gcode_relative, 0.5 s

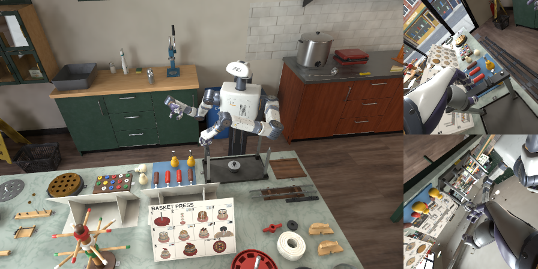R 249 -460 236, 100 2 0, -2 100 -2, 36, tips 15 21 124, 24 72 125, 6 72 125, -10 40 66, -21 39 59. L 531 -145 269, -2 -5 -100, -33 94 -4, 16, tips 16 -30 124, 24 -61 126, 7 -62 125, -10 -43 57, -21 -38 54. Base. Camera 1674 139 1274, -76 -21 -62, -24 97 -3

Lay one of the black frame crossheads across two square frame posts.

T2 G91 G1 X0.0 Y0.0 Z0.0 A0.0 B0.0 C0.0 S39.6
T2 M100 (thumb) -0.5 14.5 0.7
T2 M100 (index) -0.2 -15.2 -0.4
T2 M100 (middle) 0.2 -13.4 0.7
T2 M100 (ring) 0.4 1.0 6.4
T2 M100 (little) -1.1 -0.4 2.7
